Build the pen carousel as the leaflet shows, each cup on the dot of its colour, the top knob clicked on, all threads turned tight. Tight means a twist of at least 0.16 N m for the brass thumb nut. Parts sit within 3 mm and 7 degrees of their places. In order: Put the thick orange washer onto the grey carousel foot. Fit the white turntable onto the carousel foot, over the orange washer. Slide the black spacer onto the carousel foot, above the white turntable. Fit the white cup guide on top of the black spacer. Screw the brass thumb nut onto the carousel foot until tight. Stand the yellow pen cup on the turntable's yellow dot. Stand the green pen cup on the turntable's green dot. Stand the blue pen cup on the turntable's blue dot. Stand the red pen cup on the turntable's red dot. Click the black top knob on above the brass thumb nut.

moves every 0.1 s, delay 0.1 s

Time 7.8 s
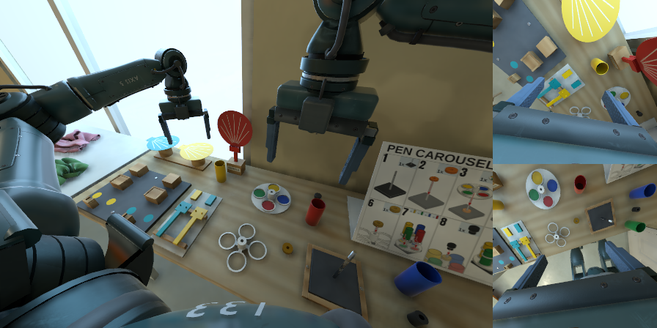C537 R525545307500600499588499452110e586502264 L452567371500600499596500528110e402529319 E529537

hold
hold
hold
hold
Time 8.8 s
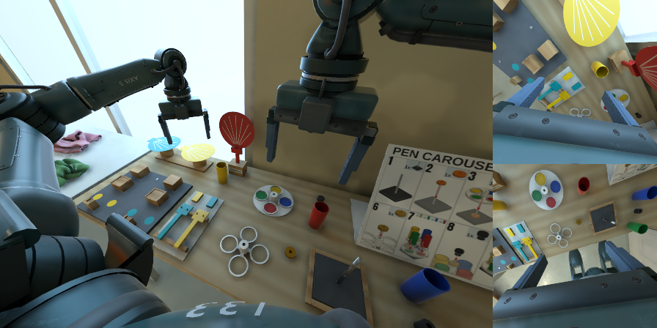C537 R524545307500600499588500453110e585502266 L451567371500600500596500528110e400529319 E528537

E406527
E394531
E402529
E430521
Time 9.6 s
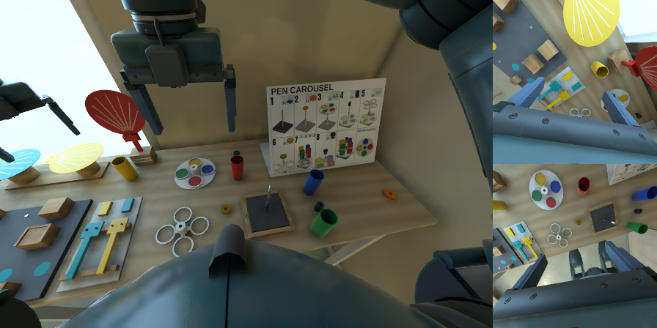C547 R478542310500600499600500509110e552499309 L382564323501600500565500576110e368525252 E495547

hold
hold
R502501500500501500500
R511504501499506500500
R522508502498512500494
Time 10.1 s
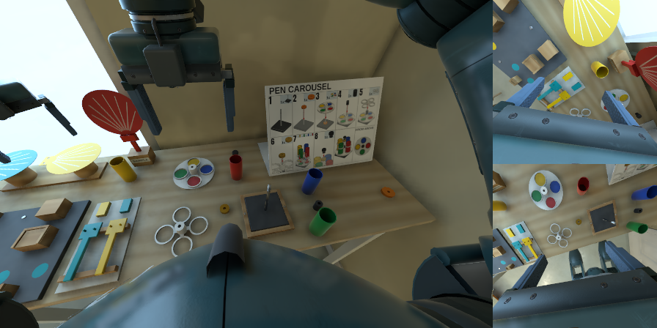C547 R479542310500600499600500508110e552499309 L382564323501600500564500576110e368525251 E495547

R535513504497519501500
R544517505496524501492
R549519505496527501500e553509496
R550520505496528501496e554510491
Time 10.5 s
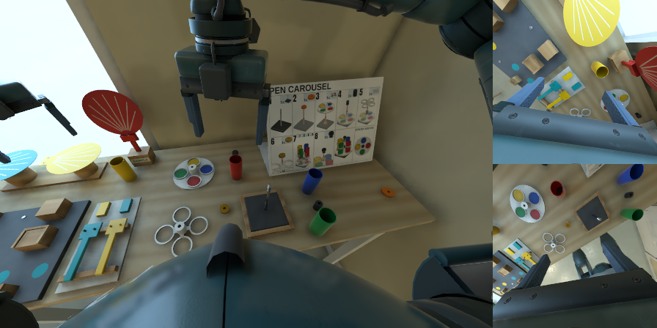C547 R495548311498600495597500477099e567502310 L382564323501600500564500576110e368525251 E495547

R550519505496528502500e555514487
R550519506496528502496e554516483
R550519506496528502500e553517478
R550520506496528503496e551520473
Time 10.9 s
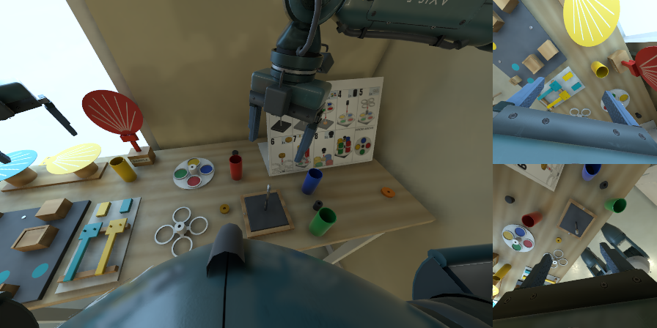C547 R516557314492599491579500438091e591507305 L382564323501600500564500576110e368526251 E495547

R550520507497528503500e549522469
R550519507497527503495e545523465
R549519507498527503500e541524462
R549519507498528504496e537524458
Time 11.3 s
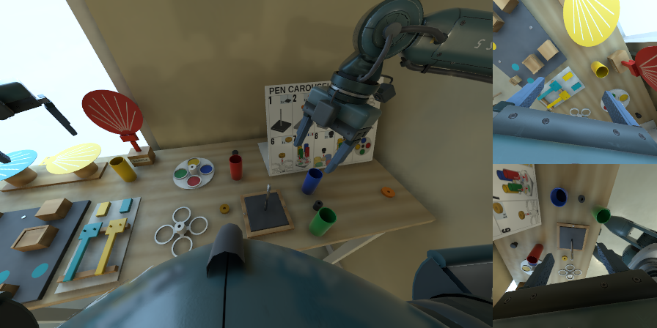C547 R538565316483598491546500411082e613517291 L382564323501600500564500576110e368525251 E495547

R550519507499528504500e532525456
R550519508499528504496
R550519508499528504500
R551519508500528504495
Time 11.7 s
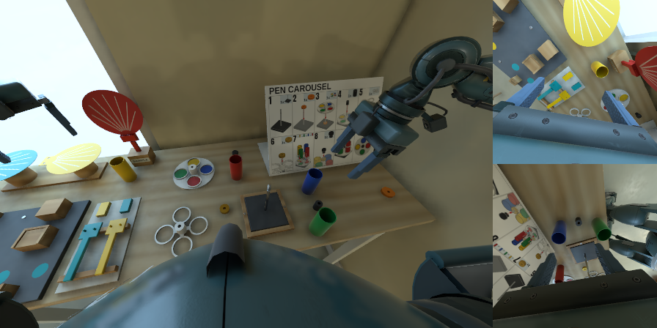C547 R560574320474597498505500400074e627528272 L382564323501600500564500576110e368525251 E495547

R551519508501528504500
R551519509501528504496
R551519509501528503500
R552519509502528503496
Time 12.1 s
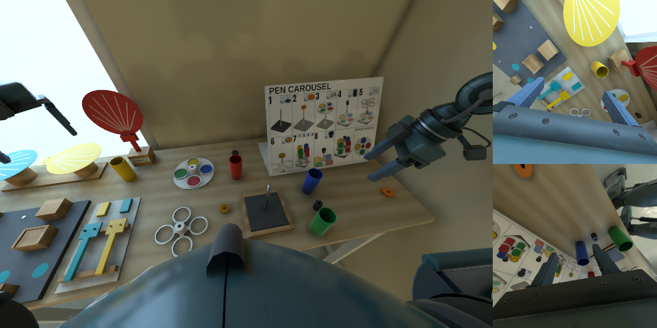C547 R582582323470595511463499407065e633538253 L382564323501600500564500576110e368525251 E495547

R552519509503528503500e500514470
R552520508503527503496
R551521509503527503500
R547524508503525502500
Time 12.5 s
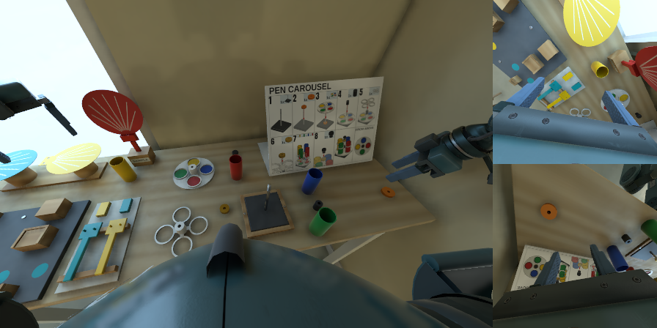C547 R605591327473593527428500430057e634543240 L382564323501600500564500576110e368525251 E495547

R533526505502518501500
R517526502501509500500
R506519501501503500500
R501511501e500502500
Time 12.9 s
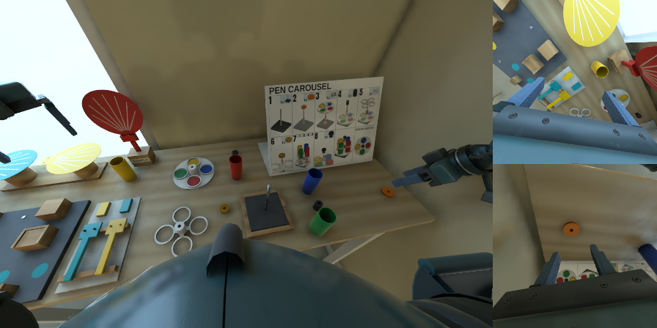C547 R617602329479591534414500448057e633544236 L382564323501600500564500576110e368525251 E495547

R500505500e500503500
R500501501e500501501
Re500500501
R499500500
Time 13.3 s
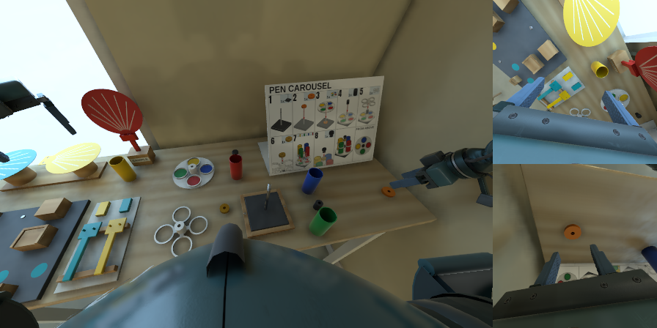C547 R617604329479591535414500448057e633544236 L382563323501600500564500576110e368525252 E495547

hold
hold
hold
R500510500
R500520500
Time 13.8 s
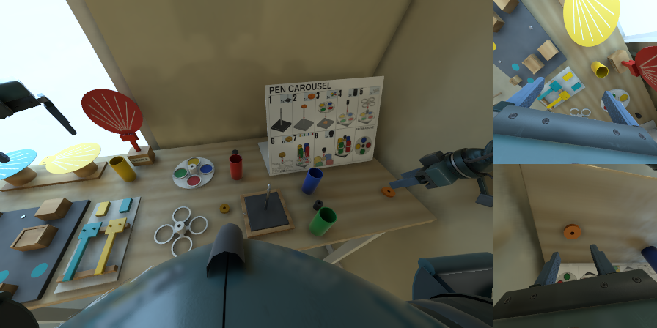C547 R617604329479591535414500448057e633544236 L382563323501600500564500576110e368525251 E495547

R500524500
R499524500
R499520499
R500515499
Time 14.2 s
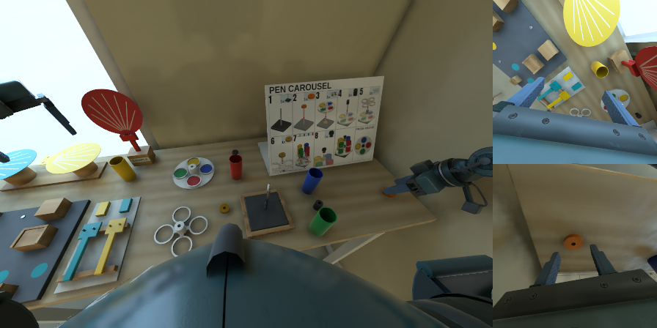C547 R617613329479591535414500448057e634543238 L382563323501600500564500576110e368525251 E495547

R500508499
R500502500
hold
R500501500500500500472
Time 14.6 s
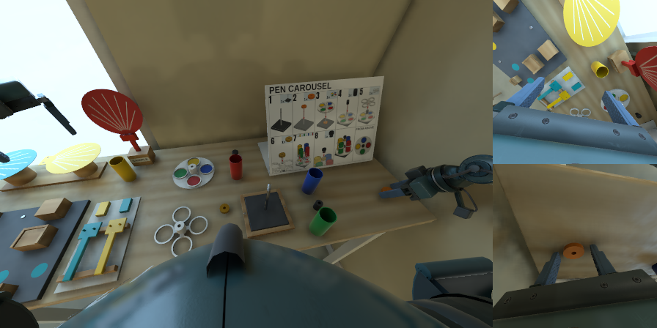C547 R617617329479591535414500448057e634543239 L382563323501600500564500576110e368525252 E495547

hold
hold
hold
hold
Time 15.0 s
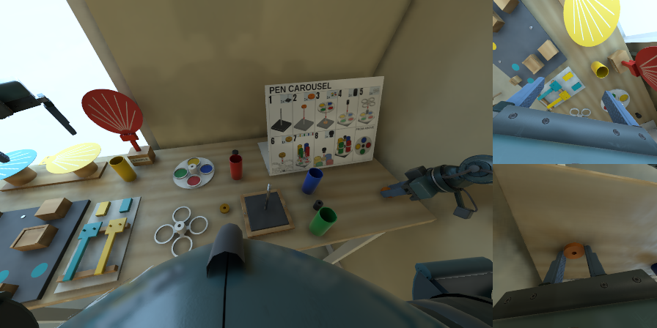C547 R617617329479591535414500448035e634543239 L382563323501600500564500576110e368525252 E495547

hold
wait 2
R496491500500499500500
R490481499500497500500
R474476496500492500500e499504495
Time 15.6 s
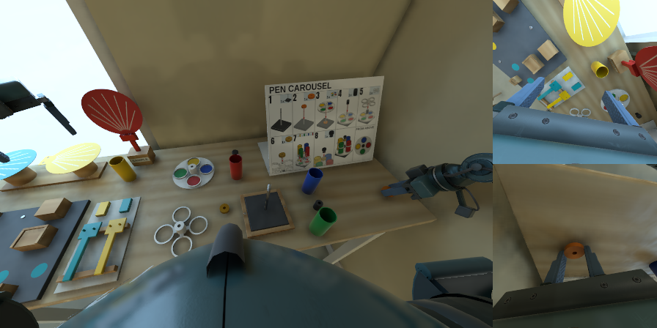C547 R615614328478591535415500447035e633543238 L382563323500600500564500576110e368525251 E495547

R459476493500488500500e499504499
R451478492500485500500e500501503
R449479491500484500500
R448479490500484500500
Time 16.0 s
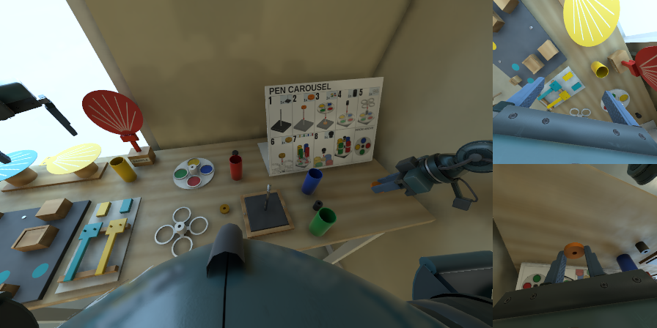C547 R598605326473591530426500432035e633544237 L382564323500600500564500576110e368525251 E495547

R448479490499484500500
R448479491499484500500
R448479491500484501500
R449479490500484501500
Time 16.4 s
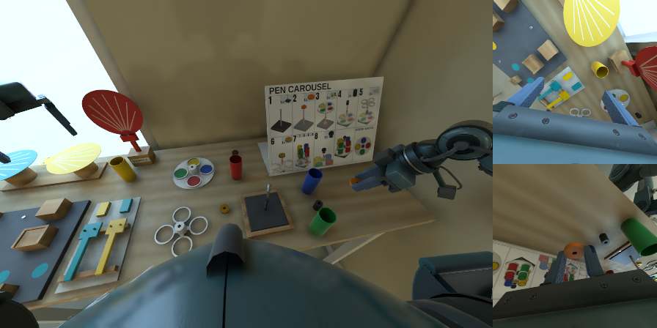C547 R575595321467592522445500417035e634542245 L382564323500600500564500576110e368525251 E495547

R449479490500484500500
R448479490500484500500
R449479491500484501500e489481541
R449479491500484501500e486477543
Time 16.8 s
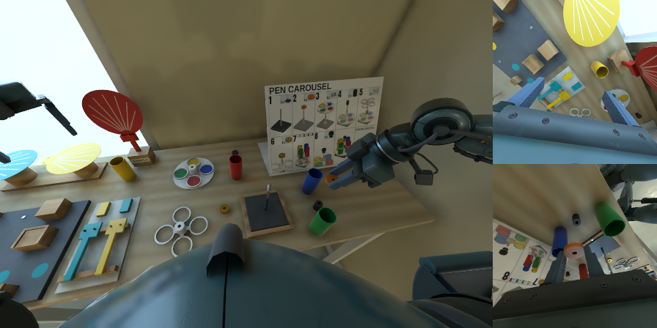C547 R553586317462592514466500406035e632536259 L382564323500600500564500576110e368525251 E495547

R449479490500484500500e481475545
R449480490500484500500e475475546
R451481491500484501500e473477542
R461490492500487501500e475483533
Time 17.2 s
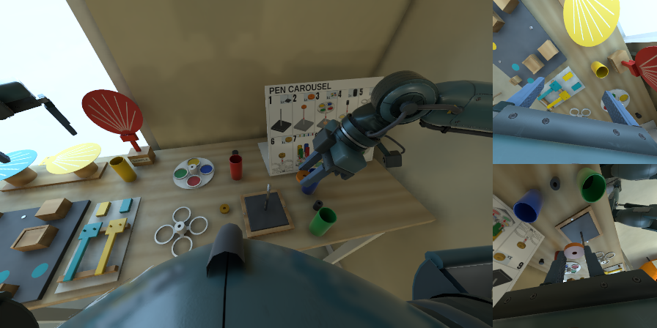C547 R531577313460592504490500400035e623526279 L382564323500600500564500576110e368525251 E495547

R472500494500491501500
R485506498
R496507500500499500500
R501505500
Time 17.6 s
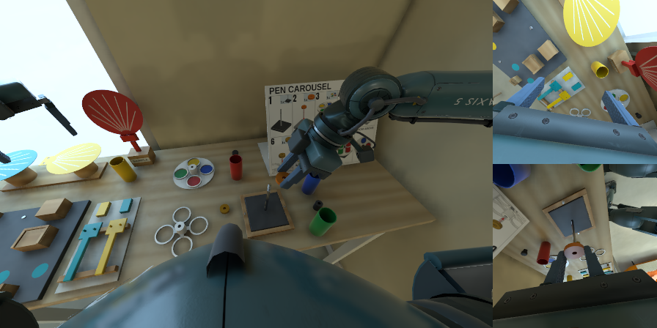C547 R520577311459591499501500400035e615521290 L382564323500600500564500576110e368525251 E495547

hold
R500501500
hold
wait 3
R491500500
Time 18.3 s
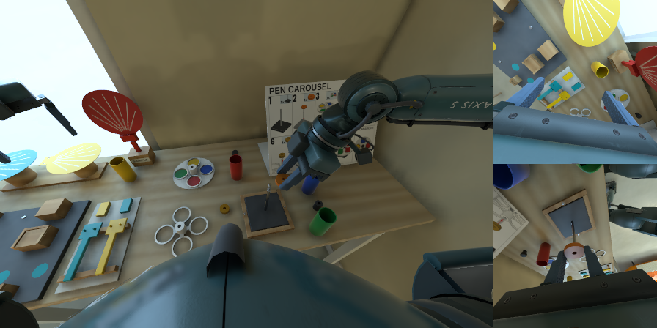C547 R520578311459591499502500400035e615521291 L382564323501600500564500576110e368525251 E495547

R482500501
R481503501
R486505500
R494503500500500501500
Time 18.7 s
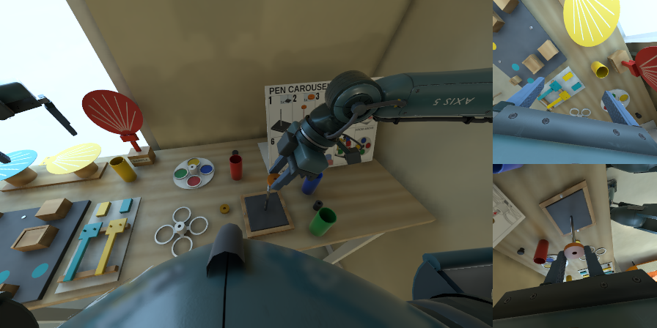C547 R515579311460592499502500400035e610520295 L382564323501600500564500576110e368525251 E495547

R498501500
R500500500
hold
hold
hold
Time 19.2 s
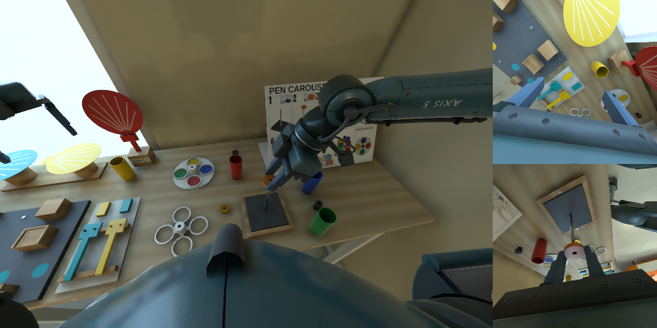C547 R513580311459591499502500400035e609520297 L382564323501600500564500576110e368525251 E495547

R500501500
R500503500
R500505500
R500505500
R500505500
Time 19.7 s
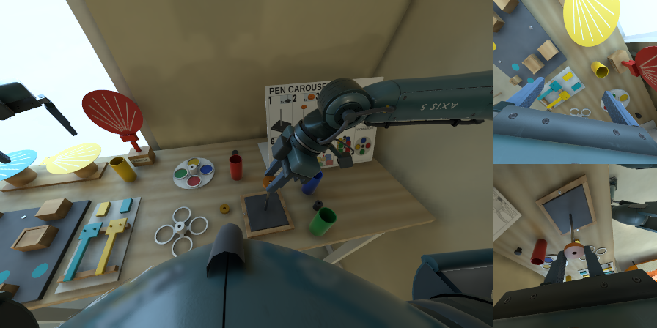C547 R513581311459591499502500400035e609521297 L382564323501600500564500576110e368525251 E495547

R500505500
R500506500
R500506500
R500505500
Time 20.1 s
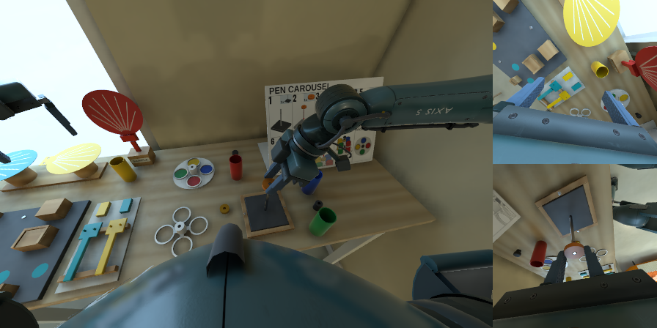C547 R513584311459591499502500400035e608522297 L382564323501600500564500576110e368525251 E495547

R500505500
R500505500
R500505500
R500505500
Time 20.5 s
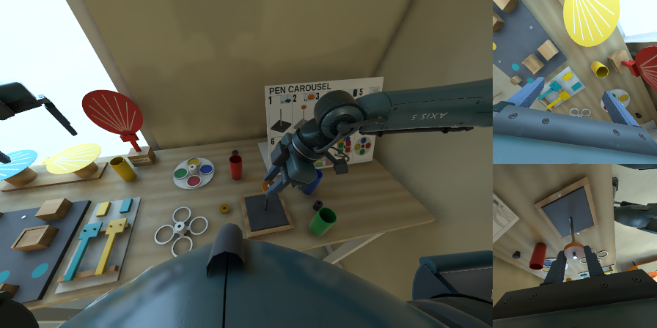C547 R513586311459591499502500400035e608523298 L382564323501600500564500576110e368525251 E495547

R500505500
R500505500
R500505500
R500504500
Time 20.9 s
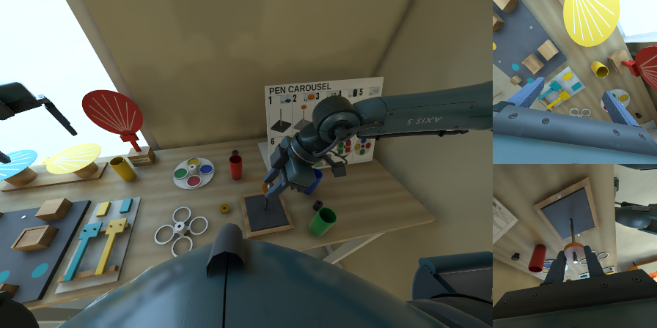C547 R513588311459591499502500400035e608524298 L382564323501600500564500576110e368525251 E495547

Re499497500
hold
hold
hold
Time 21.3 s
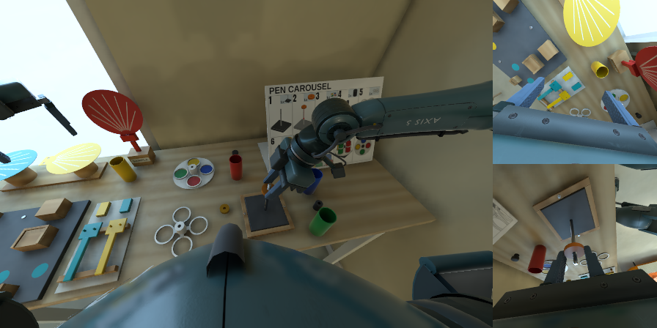C547 R513589311459591499502500400035e608523298 L382564323501600500564500576110e368525251 E495547

R500511500
R500523500
R500532501
R500536501
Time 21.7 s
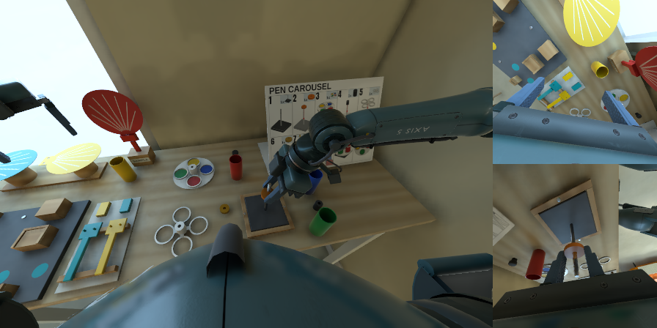C547 R513595311459591499502500400035e607525299 L382564323501600500564500576110e368525251 E495547

R500537500
R500535500e493514507
R500526500
R501515500
